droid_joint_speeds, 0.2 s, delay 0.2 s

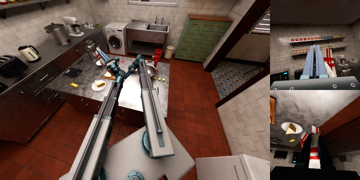R joints 25 118 120 40 -98 -96, 665 -286 253, 14 63 -76, -96 26 4, 17. L joints -38 95 96 -125 -64 -79, 707 -123 557, 80 31 51, 41 -91 -9, 3. Torso joints 846. Camera 28 -39 891, 54 -31 -78, -49 -87 0

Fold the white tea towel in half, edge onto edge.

[-0.02, -0.039, -0.039, -0.46, 0.02, 0.16, 1.00, -0.01, -0.030, -0.030, 0.96, -0.04, -0.28, 1.00, 0.001]
